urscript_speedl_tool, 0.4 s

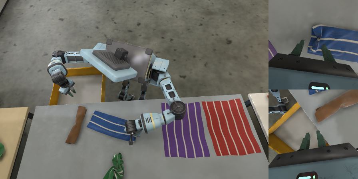R -534 1032 492, 7 99 -13, -37 -9 -93, 24. L -56 1131 201, 5 100 -1, -94 5 35, 61. Base. Camera 2000, -4 89 45, 100 5 0

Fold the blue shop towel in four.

speedl(in_tool([0.000, 0.000, 0.000, 0.00, 0.00, 0.00]), a=5) # right
rq_move(200) # right
speedl(in_tool([0.014, 0.165, -0.093, -0.08, 0.01, -0.02]), a=5) # left
rq_move(87) # left
set_base([0.000, 0.000, 0.000])
